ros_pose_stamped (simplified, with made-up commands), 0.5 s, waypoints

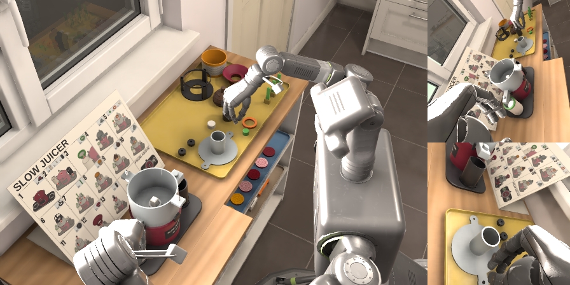R 322 -402 908, 1 0 -100, 87 49 0, 1, tips 15 38 125, 24 53 126, 6 54 126, -10 40 66, -21 39 59. L 461 260 1153, 0 0 -100, -20 98 0, 30, tips 15 -25 124, 24 -69 125, 6 -69 125, -10 -40 66, -21 -39 60. Base. Camera 261 667 1957, 8 -67 -74, -99 -13 0
right_pose: {position: {x: 0.3215, y: -0.4017, z: 0.9076}, orientation: {x: 0.503, y: 0.864, z: 0.000, w: 0.003}}
right_gripper: {position: 0.0009}
right_thumb: {thumb_x: 0.0152, thumb_y: 0.0378, thumb_z: 0.1247}
right_index: {index_x: 0.0235, index_y: 0.0530, index_z: 0.1260}
right_middle: {middle_x: 0.0061, middle_y: 0.0544, middle_z: 0.1256}
right_ring: {ring_x: -0.0096, ring_y: 0.0400, ring_z: 0.0656}
right_little: {little_x: -0.0214, little_y: 0.0386, little_z: 0.0595}
left_pose: {position: {x: 0.4607, y: 0.2597, z: 1.1535}, orientation: {x: 0.099, y: -0.995, z: 0.002, w: 0.001}}
left_gripper: {position: 0.0296}
left_thumb: {thumb_x: 0.0150, thumb_y: -0.0247, thumb_z: 0.1241}
left_index: {index_x: 0.0238, index_y: -0.0693, index_z: 0.1254}
left_middle: {middle_x: 0.0061, middle_y: -0.0693, middle_z: 0.1250}
left_ring: {ring_x: -0.0100, ring_y: -0.0401, ring_z: 0.0663}
left_little: {little_x: -0.0215, little_y: -0.0395, little_z: 0.0596}
base: {forward: 0.0000, left: 0.0000, turn_left: 0.000}

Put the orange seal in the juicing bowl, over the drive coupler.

right_pose: {position: {x: 0.2970, y: -0.4461, z: 0.8807}, orientation: {x: 0.503, y: 0.864, z: 0.000, w: 0.003}}
right_gripper: {position: 0.0497}
right_thumb: {thumb_x: 0.0151, thumb_y: 0.0118, thumb_z: 0.1248}
right_index: {index_x: 0.0240, index_y: 0.0795, index_z: 0.1255}
right_middle: {middle_x: 0.0062, middle_y: 0.0818, middle_z: 0.1255}
right_ring: {ring_x: -0.0097, ring_y: 0.0400, ring_z: 0.0656}
right_little: {little_x: -0.0212, little_y: 0.0386, little_z: 0.0596}
left_pose: {position: {x: 0.4609, y: 0.2598, z: 1.1534}, orientation: {x: 0.099, y: -0.995, z: 0.002, w: 0.001}}
left_gripper: {position: 0.0298}
left_thumb: {thumb_x: 0.0151, thumb_y: -0.0248, thumb_z: 0.1243}
left_index: {index_x: 0.0238, index_y: -0.0694, index_z: 0.1254}
left_middle: {middle_x: 0.0068, middle_y: -0.0698, middle_z: 0.1251}
left_ring: {ring_x: -0.0100, ring_y: -0.0401, ring_z: 0.0668}
left_little: {little_x: -0.0210, little_y: -0.0397, little_z: 0.0598}
base: {forward: 0.0001, left: 0.0000, turn_left: 0.000}
